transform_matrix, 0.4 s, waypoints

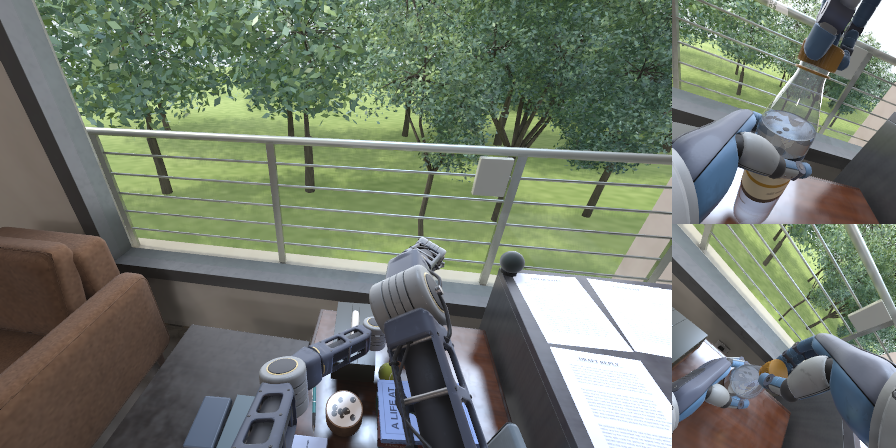R 934 -98 255, 0 0 -100, 100 -6 0, 22, tips 23 24 104, 16 60 105, 2 57 105, -10 53 102. L 941 -113 139, 37 -86 -34, -92 -40 0, 45, tips 14 -11 107, 18 -71 107, 4 -66 105, -10 -69 102. Camera 151 15 922, 85 15 -51, 17 -99 0
right matrix: 0.057 0.998 -0.002 0.934 0.998 -0.057 -0.003 -0.098 -0.003 -0.002 -1.000 0.255; gripper: 0.022; thumb: 0.023 0.024 0.104; index: 0.016 0.060 0.105; middle: 0.002 0.057 0.105; ring: -0.010 0.053 0.102
left matrix: 0.135 -0.918 0.374 0.941 -0.317 -0.397 -0.861 -0.113 0.939 -0.002 -0.345 0.139; gripper: 0.045; thumb: 0.014 -0.011 0.107; index: 0.018 -0.071 0.107; middle: 0.004 -0.066 0.105; ring: -0.010 -0.069 0.102

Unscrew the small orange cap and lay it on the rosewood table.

right matrix: -0.535 0.845 -0.002 0.933 0.845 0.535 -0.001 -0.096 0.000 -0.002 -1.000 0.257; gripper: 0.010; thumb: 0.013 0.058 0.087; index: 0.017 0.033 0.095; middle: 0.004 0.045 0.100; ring: -0.010 0.054 0.102
left matrix: 0.136 -0.921 0.364 0.940 -0.315 -0.389 -0.866 -0.114 0.939 0.003 -0.343 0.137; gripper: 0.030; thumb: 0.012 -0.030 0.105; index: 0.018 -0.066 0.108; middle: 0.004 -0.053 0.102; ring: -0.010 -0.064 0.102
